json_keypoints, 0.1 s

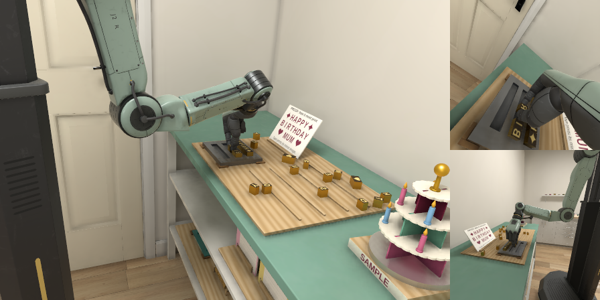R 536 26 46, 7 2 -100, 45 89 5, 3, tips 20 40 148, 21 71 150, 8 54 75, -14 51 67. Base. Camera -246 -674 452, 68 63 -38, 70 -71 6
{"arm": {"points": [527.8, 23.9, 165.5, 531.0, 16.2, 45.2, 541.2, 36.7, 46.4], "thumb": [19.8, 40.4, 148.2], "index": [21.3, 71.1, 149.9], "middle": [8.2, 53.7, 75.3], "ring": [-13.5, 51.4, 66.9]}, "base": [0.0, 0.0, 0.000]}

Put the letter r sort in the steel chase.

{"arm": {"points": [527.4, 23.8, 165.8, 530.7, 15.9, 45.5, 541.2, 37.0, 46.8], "thumb": [19.9, 39.9, 148.2], "index": [21.3, 71.9, 149.8], "middle": [8.2, 53.4, 75.7]}, "base": [0.1, 0.0, 0.000]}
